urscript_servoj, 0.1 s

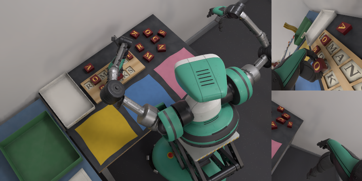R joints 74 76 -12 118 -100 100 -149, 495 -348 180, 0 0 -100, 100 0 0, 96, tips 15 -12 123, 21 106 124, 4 106 125, -13 107 122, -28 104 102. L joints 149 38 -128 93 107 -114 138, 522 278 67, -22 -5 -97, 20 -98 1, 41, tips 15 -18 125, 23 -74 125, 7 -74 125, -11 -43 56, -22 -42 51. Torso joints 87. Base. Camera -265 517 1520, 40 -18 -90, -47 -88 -4
servoj([1.2912, 1.3317, -0.2093, 2.0626, -1.7378, 1.7476, -2.6062]) # right
rq_move(0) # right
set_thumb([0.015, -0.012, 0.123]) # right
set_index([0.021, 0.106, 0.124]) # right
set_middle([0.004, 0.106, 0.125]) # right
set_ring([-0.013, 0.107, 0.122]) # right
set_little([-0.028, 0.104, 0.102]) # right
servoj([2.6046, 0.6562, -2.2366, 1.6228, 1.8589, -1.9927, 2.4021]) # left
rq_move(147) # left
set_thumb([0.015, -0.018, 0.125]) # left
set_index([0.023, -0.074, 0.125]) # left
set_middle([0.007, -0.074, 0.125]) # left
set_ring([-0.011, -0.043, 0.056]) # left
set_little([-0.022, -0.042, 0.051]) # left
set_torso([0.087])
set_base([0.000, 0.000, 0.0000])

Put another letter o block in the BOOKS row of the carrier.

servoj([1.2963, 1.3307, -0.2089, 2.0621, -1.7369, 1.7513, -2.6065]) # right
servoj([2.5973, 0.6670, -2.2526, 1.6503, 1.8507, -1.9653, 2.4231]) # left
rq_move(186) # left
set_thumb([0.016, -0.036, 0.121]) # left
set_index([0.022, -0.064, 0.123]) # left
set_middle([0.006, -0.065, 0.123]) # left
set_ring([-0.011, -0.044, 0.055]) # left
set_little([-0.021, -0.041, 0.052]) # left
set_torso([0.086])
set_base([0.000, 0.000, 0.0001])
